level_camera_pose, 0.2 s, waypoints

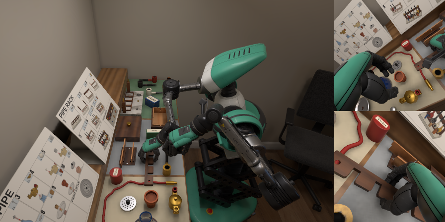R -45 852 743, 0 100 0, -100 0 -2, 34, tips 15 22 124, 24 72 125, 6 72 125, -10 40 60, -21 39 54. L 68 604 569, 0 100 0, 100 0 3, 31, tips 15 -24 124, 23 -70 125, 6 -70 125, -10 -41 66, -21 -39 59. Base. Camera 867, 3 59 81, 100 -5 0
R489713436500600500400500498034t500500500i500500500m500500500r500500500l500500500 L517651392500600500600500503031t500500500i500500500m500500500r500500500l500500500 B500500500

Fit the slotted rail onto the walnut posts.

R489713436501600500400501498020t503528492i499486497m499486495r500501498l500501498
